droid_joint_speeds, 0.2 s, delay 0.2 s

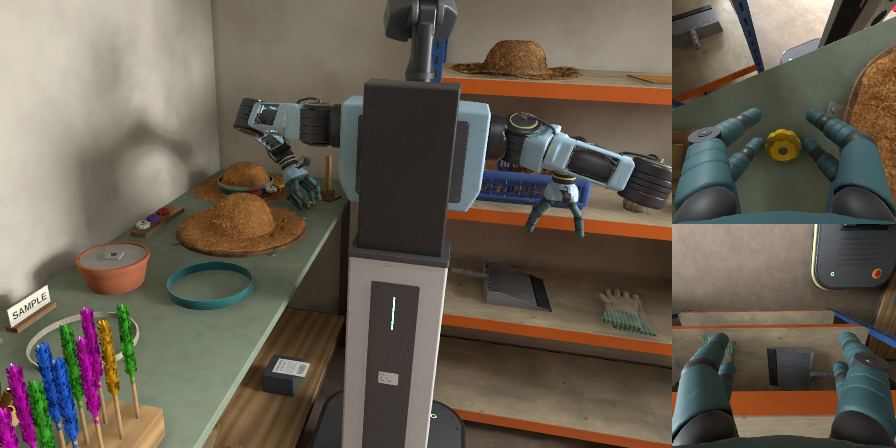R joints 114 117 -123 139 75 -91 -65, 272 -388 845, 0 0 -100, 0 100 0, 112, tips 19 -66 131, 19 66 131, -19 66 131, -19 -66 131. L joints 85 62 -115 66 136 -82 -36, 431 356 790, -28 -56 -78, -89 45 0, 45, tips 19 30 131, 19 -31 131, -19 -31 131, -19 29 131. Torso joints 637. Base. Camera -1184 -82 1386, 91 19 -37, 22 -98 3

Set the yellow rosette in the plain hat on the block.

[0.00, 0.00, 0.00, 0.00, 0.00, 0.00, 0.00, 0.00, 0.000, 0.000, 0.000, 0.000, 0.000, 0.000, 0.000, 0.000, 0.000, 0.000, 0.000, 0.000, 0.00, 0.00, 0.00, 0.00, 0.00, 0.00, 0.00, 0.71, 0.000, -0.010, -0.005, 0.000, 0.020, -0.005, 0.000, 0.017, -0.005, 0.000, -0.020, -0.005, 0.000, 0.000, 0.000, 0.00]
